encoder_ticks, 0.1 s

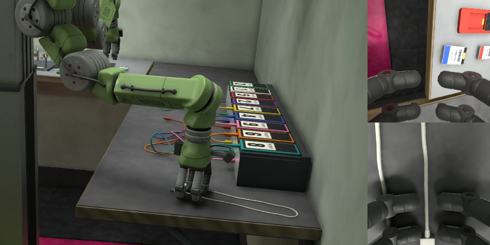R joints 31 -33 68 60 142 116 -135, 377 -372 -3, 1 0 -100, -42 -91 -1, 15, tips 18 -16 130, 18 15 131, -18 16 130, -18 -16 131. L joints 80 -25 71 67 146 108 -33, 161 664 128, 7 40 -91, 14 90 41, 15, tips 19 16 130, 18 -16 130, -18 -16 130, -18 15 130. Torso joints 747. Base. Camera 190 -1385 523, 14 94 -31, 99 -12 8
2399,1676,2816,2734,3660,3369,516,15,18,-16,130,18,15,131,-18,16,130,-18,-16,131,2962,1765,2852,2811,3708,3274,1668,15,19,16,130,18,-16,130,-18,-16,130,-18,15,130,747,0,0,2048

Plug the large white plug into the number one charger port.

2399,1676,2814,2733,3662,3367,516,9,18,-11,130,18,11,131,-18,11,130,-18,-11,130,2962,1765,2852,2811,3707,3274,1668,15,19,16,130,18,-16,130,-18,-16,130,-18,16,130,747,0,0,2048
